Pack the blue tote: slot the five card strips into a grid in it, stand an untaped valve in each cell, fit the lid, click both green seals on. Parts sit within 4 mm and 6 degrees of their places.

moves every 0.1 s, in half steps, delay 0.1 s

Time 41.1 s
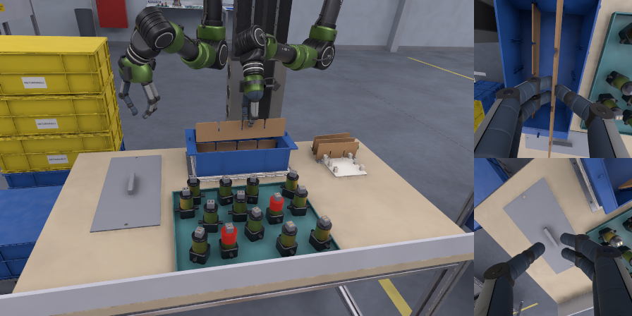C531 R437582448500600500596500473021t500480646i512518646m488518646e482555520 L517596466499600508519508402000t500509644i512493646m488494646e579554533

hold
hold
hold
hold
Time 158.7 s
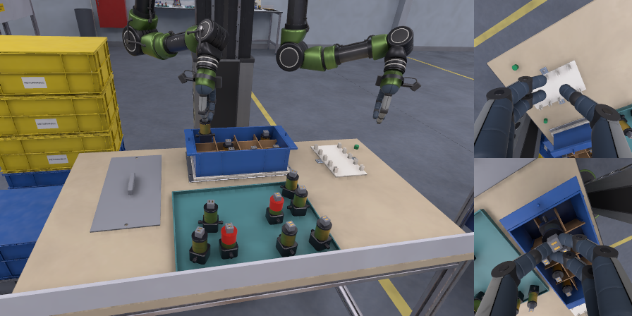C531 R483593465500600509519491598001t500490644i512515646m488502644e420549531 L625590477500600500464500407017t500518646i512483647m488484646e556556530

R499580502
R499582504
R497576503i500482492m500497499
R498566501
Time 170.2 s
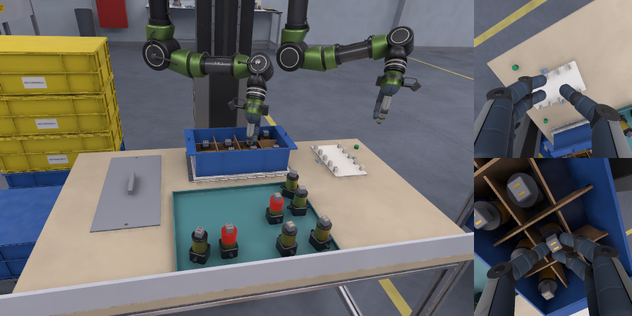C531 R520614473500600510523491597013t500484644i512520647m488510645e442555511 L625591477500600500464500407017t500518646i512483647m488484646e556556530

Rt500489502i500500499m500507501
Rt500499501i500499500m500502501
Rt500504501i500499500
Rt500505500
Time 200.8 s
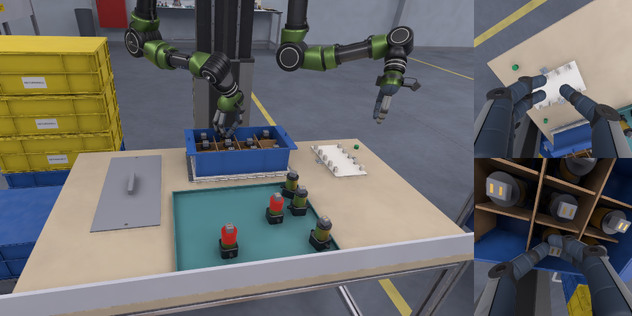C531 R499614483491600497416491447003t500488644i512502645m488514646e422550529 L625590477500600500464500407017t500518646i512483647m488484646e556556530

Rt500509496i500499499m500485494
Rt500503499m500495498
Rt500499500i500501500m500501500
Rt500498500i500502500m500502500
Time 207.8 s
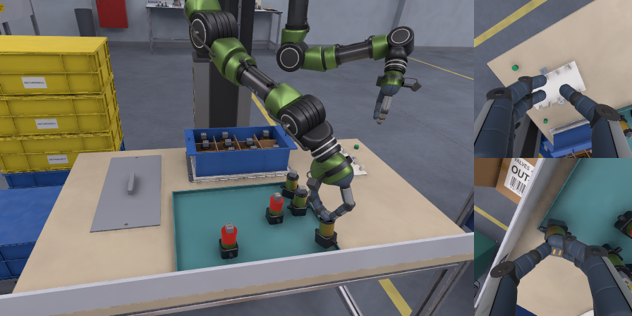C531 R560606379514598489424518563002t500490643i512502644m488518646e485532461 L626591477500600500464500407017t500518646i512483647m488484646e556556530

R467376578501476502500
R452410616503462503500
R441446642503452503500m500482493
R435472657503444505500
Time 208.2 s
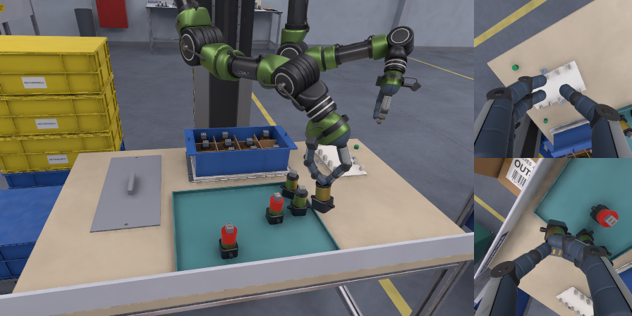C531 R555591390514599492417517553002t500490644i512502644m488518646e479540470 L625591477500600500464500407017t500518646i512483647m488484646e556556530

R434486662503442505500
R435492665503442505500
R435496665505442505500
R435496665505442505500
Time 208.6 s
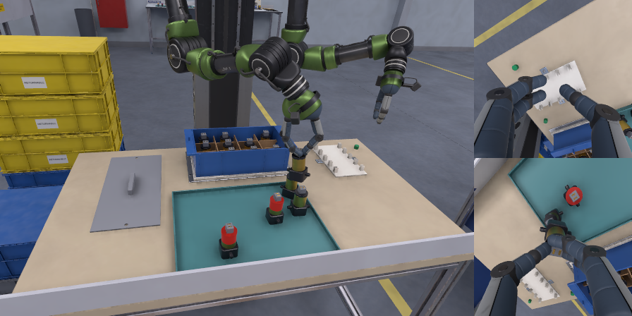C531 R545588415513599497404514525002t500490644i512502644m488517646e467550485 L625591477500600500464500407017t500518646i512483647m488484646e556556530

R435496665503442505500
R437496665503442505500
R437496665500442506500
R435496665500442506500i500497499m500482492
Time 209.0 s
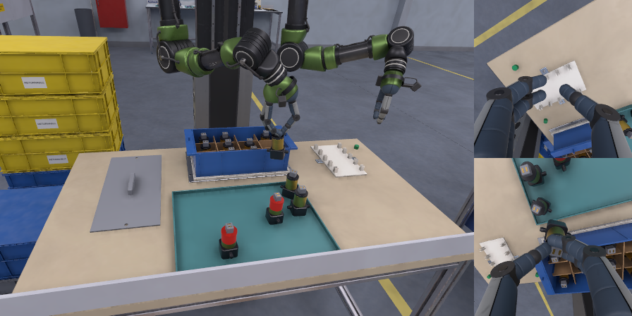C531 R534588445510599502401510491002t500490644i512502644m488517646e453555503 L625591477500600500464500407017t500518646i512483647m488484646e556556530

R435496665500442506500
R435498665500442506500
R438500663501442504500
R444504648501448504500
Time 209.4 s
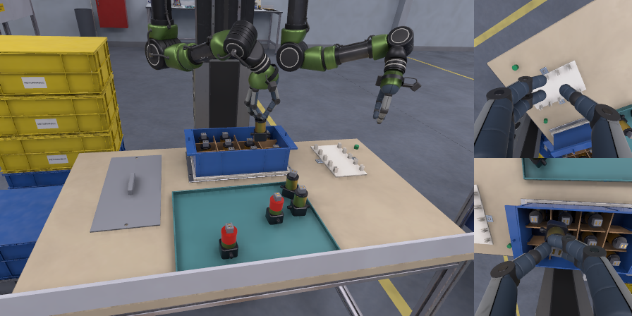C531 R524587470506600503408507461002t500490644i512502644m488517646e440555515 L625591477500600500464500407017t500518646i512483647m488484646e556556530

R453512622501456504500
R467516584501470502500
R481514547501482502500
R492506521502492501500m500481491
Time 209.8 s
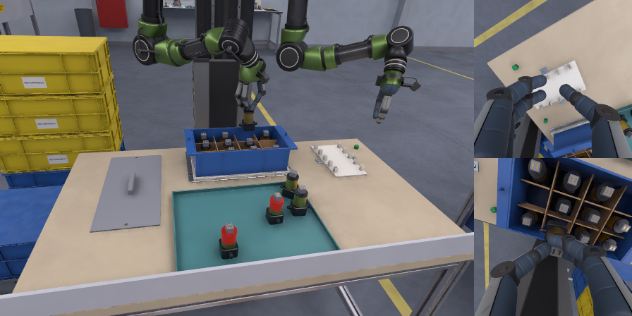C531 R518589486503600504418505443002t500490644i512502645m488517646e431554520 L625590477500600500464500407017t500518646i512483647m488484646e556556530

hold
hold
hold
R498516501498506501500i500498499
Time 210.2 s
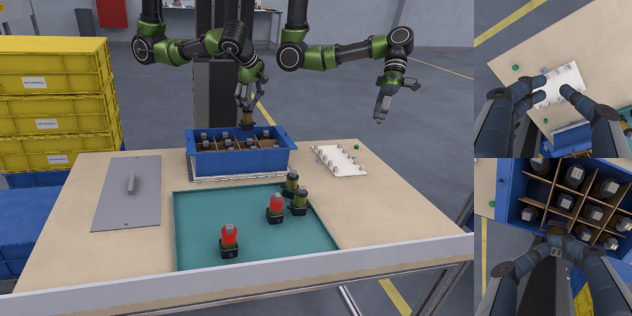C531 R518590487503600504418505442002t500490644i512502644m488517646e430554520 L625591477500600500464500407017t500518646i512483647m488484646e556556530

R498534501497512503500
R498558501497512505500
R498572501497508503500
R498580501498504501500
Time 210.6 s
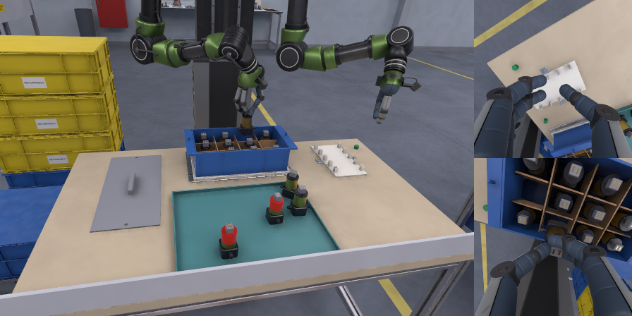C531 R518595487501600503416503446002t500490644i512502644m488517646e429554520 L625590477500600500464500407017t500518646i512483647m488484646e556556530

R498582501
R498578501
R499568504t500511496i500499500m500480491
R499552504
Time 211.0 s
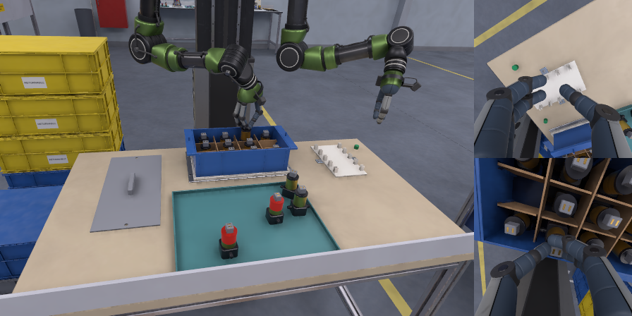C531 R518608487501600502415502447002t500490644i512502644m488517646e428553521 L625591477500600500464500407017t500518646i512483647m488484646e556556530

R499536502
R498520501
hold
hold
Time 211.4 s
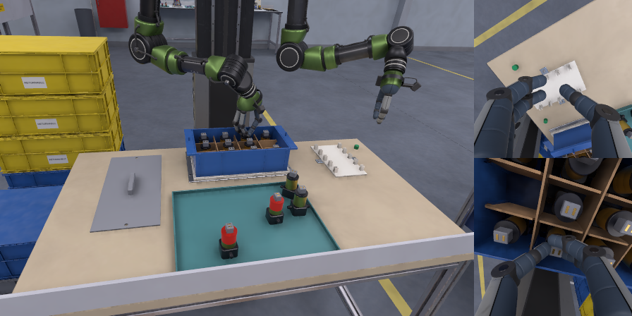C531 R518614487501600502415502447003t500490644i512502645m488517646e428553521 L625590477500600500464500407017t500518646i512483647m488484646e556556530

hold
R499498502
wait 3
R498500501t500510495i500500501m500483492
Rt500504498i500500501m500493497
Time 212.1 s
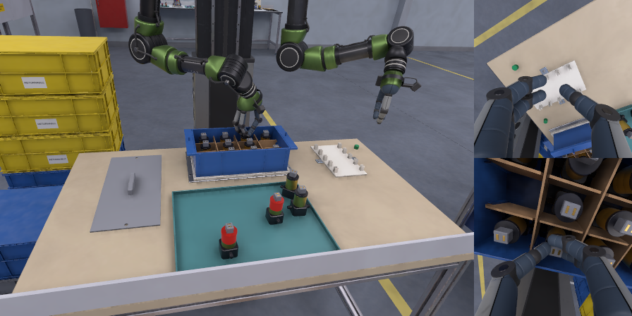C531 R518614487501600502415502447003t500489644i512502645m488517646e428553521 L625591477500600500464500407017t500518646i512483647m488484646e556556530

Rt500499500i500501500m500501500
Rt500498500i500502499m500502500
Rt500497500i500503499m500502500
Rt500496500i500505500m500503500
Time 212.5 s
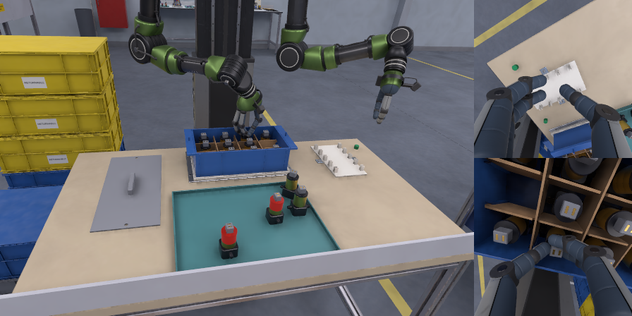C531 R517614487501600502415502447007t500487644i512503644m488520646e428553521 L625590477500600500464500407017t500518646i512483647m488484646e556556530

Rt500492500i500516501m500507500
Rt500493501i500519502
Ri500513502m500503501
Ri500505501m500498501
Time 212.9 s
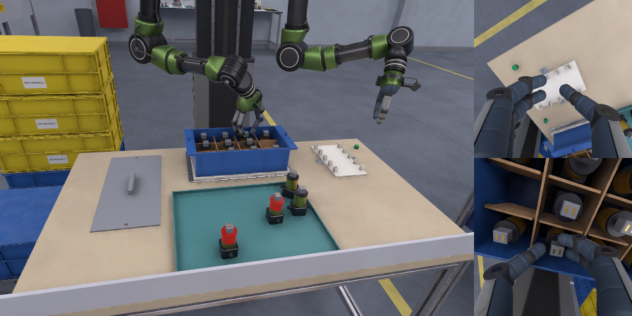C531 R517614487501600502415502447026t500480645i512520646m488526646e428553521 L625591477500600500464500407017t500518646i512483647m488484646e556556530

Rt500499500m500495500
Rt500499500
hold
Rm500498500
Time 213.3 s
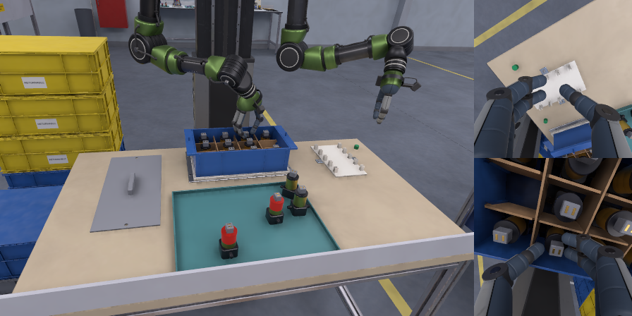C531 R517614487501600502415502447025t500479645i512520646m488521646e428553521 L625591477500600500464500407017t500518646i512483647m488484646e556556530

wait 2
R500476500
R502452492500498500500
R517432461498488501500
R533428424497478505500
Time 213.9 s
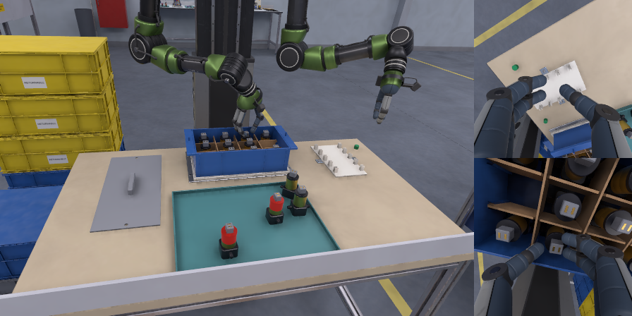C531 R518610486501600502415502447024t500479645i512520646m488520647e429553520 L625590477500600500464500407017t500518646i512483647m488484646e556556530

R549440387494466509500
R559458365491460510500
R564472354489456510500
R565478350490456508500
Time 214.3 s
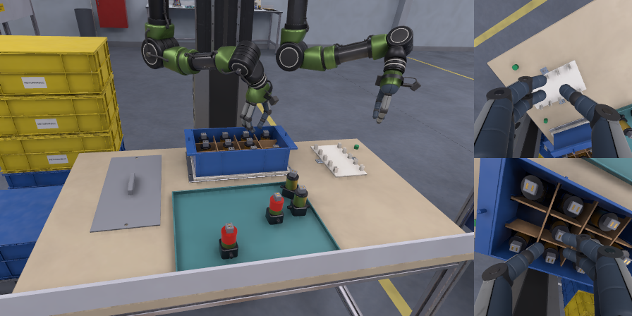C531 R524602472498600499424498435024t500479645i512520646m488520647e443555512 L625590477500600500464500407017t500518646i512483647m488484646e556556530

R565480350490456508500
R563480349488456507500
R563480349488454505500
R563480351488454505500
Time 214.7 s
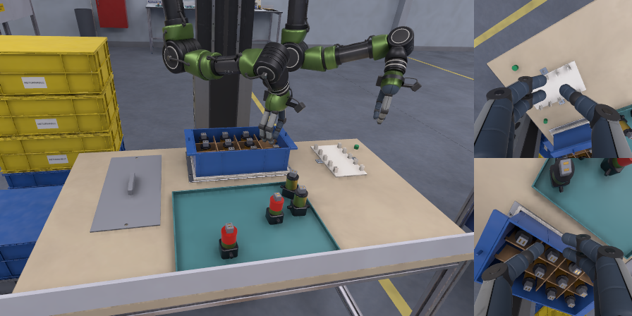C531 R535599448494600493442491419024t500479645i512520646m488520647e463553495 L626591477500600500464500407017t500518646i512483647m488484646e556556530

R563480351486456505500
R559480356487458503500
R551482379489464501500
R538486405491470502500
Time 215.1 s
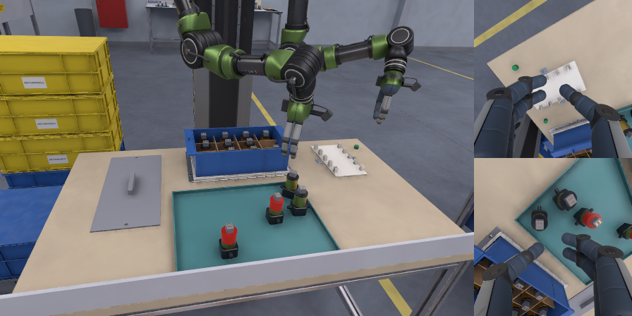C531 R546596421495599484466483407024t500479645i512520646m488520647e483539472 L626591477500600500464500407017t500518646i512483647m488484646e556556530

R522490442
hold
R502496492498496499500
hold
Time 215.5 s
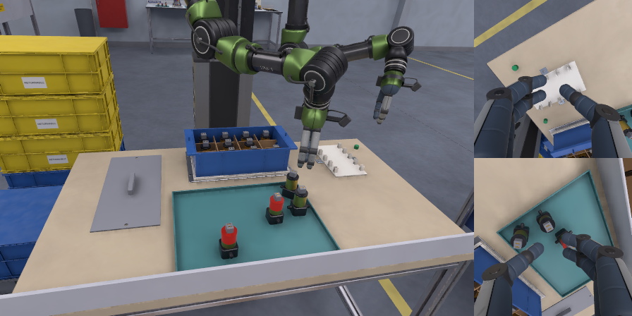C531 R550595411496598481476480405024t500479645i512520646m488520647e488534467 L625591477500600500464500407017t500518646i512483647m488484646e556556530

hold
hold
R498504501500512500500
R499506502500528500500
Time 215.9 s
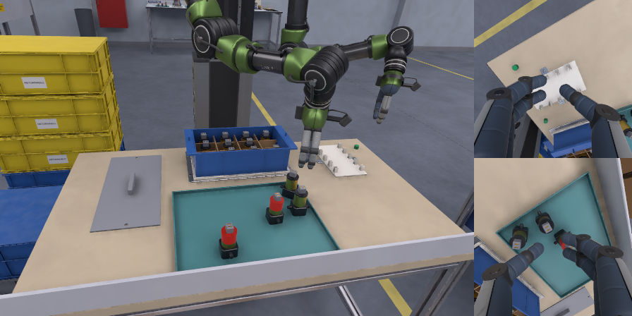C531 R551595411496598481477480405024t500479645i512520646m488520647e488534467 L625591477500600500464500407017t500518646i512483647m488484646e556556530

R499512502500548500500
R499516502498566499500
R500518500498578499500
R502520501499584498500
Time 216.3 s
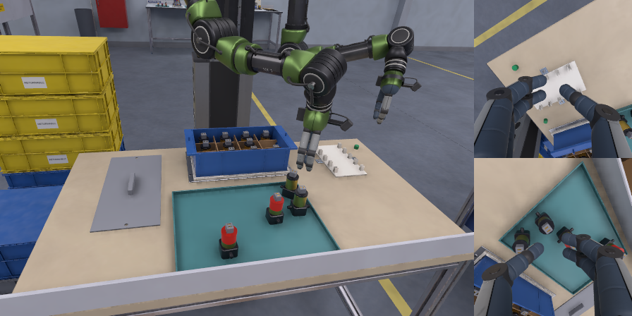C531 R551597410491598482453480414024t500479645i512520646m488520647e487535468 L625591477500600500464500407017t500518646i512483647m488484646e556556530

R502520499501586498500
R502522501501586498500
R502522499500586500500
R502522501498586499500
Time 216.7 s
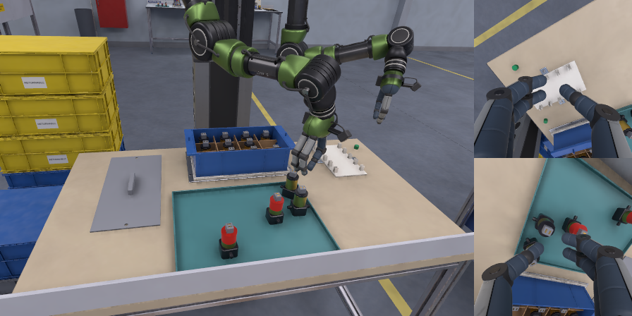C531 R551600410484598488419480445024t500479645i512520646m488520647e486537469 L625591477500600500464500407017t500518646i512483647m488484646e556556530

R502520499498586499500
R502520501498586499500
R502520501499586498500
R502520501499582498500
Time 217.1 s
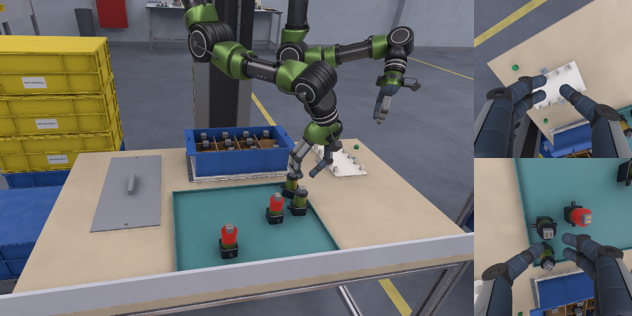C531 R552603410480598496404479483024t500479645i512520646m488520647e485537471 L625591477500600500464500407017t500518646i512483647m488484646e556556530

R502518501499570498500
R500512500500554500500
R500508500500534500500
hold
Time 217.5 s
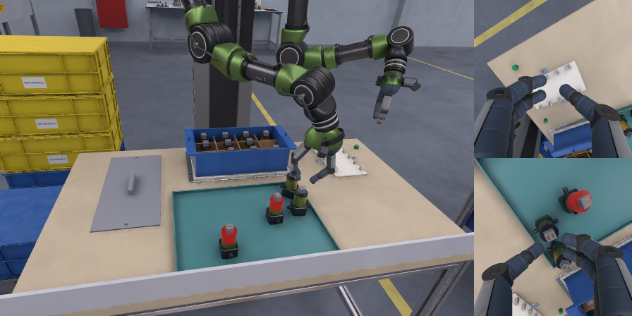C531 R552607410480598504405480525024t500479645i512520646m488520647e485538472 L625591477500600500464500407017t500518646i512483647m488484646e556556530

hold
hold
hold
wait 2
R495496503
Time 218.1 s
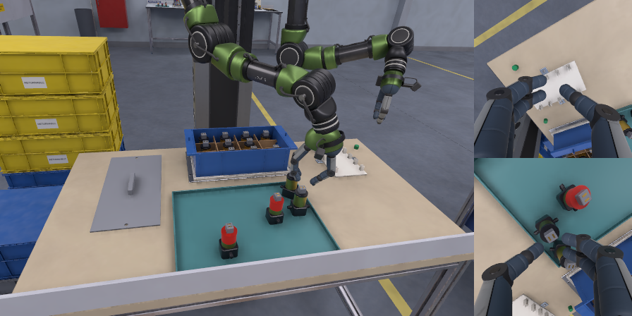C531 R553607410480598505407480529024t500479645i512520646m488520647e485538472 L625591477500600500464500407017t500518646i512483647m488484646e556556530

hold
hold
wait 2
R496510501
R496522499500502500500
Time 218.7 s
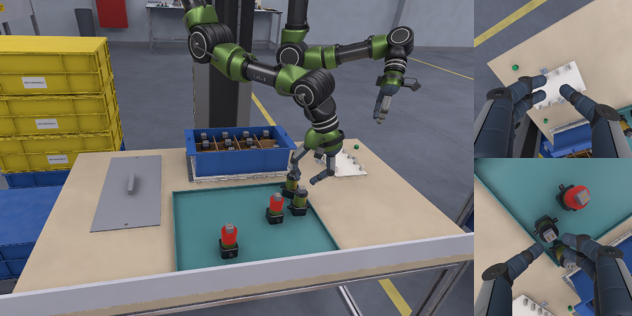C531 R552607410481598505406480529024t500479645i512520646m488520647e485538472 L625591477500600500464500407017t500518646i512483647m488484646e556556530

R496532499
R498534499
R498532501
R498526501
